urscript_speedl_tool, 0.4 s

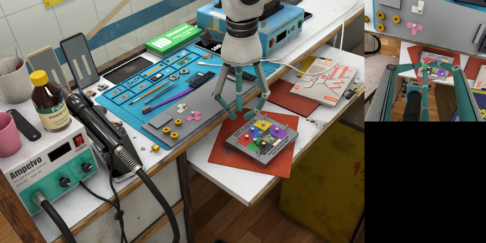R 91 514 615, 1 100 0, 89 -1 45, 20, tips 0 -16 199, 14 8 200, -14 8 199. Base. Camera 1339, -5 65 76, 100 8 0

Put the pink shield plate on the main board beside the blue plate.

speedl(in_tool([0.160, -0.116, 0.011, 0.03, 0.01, -1.10]), a=5)
rq_move(226)
set_thumb([0.000, 0.000, 0.000])
set_index([0.000, 0.000, 0.000])
set_middle([0.000, 0.000, 0.000])
set_base([0.000, 0.000, 0.000])
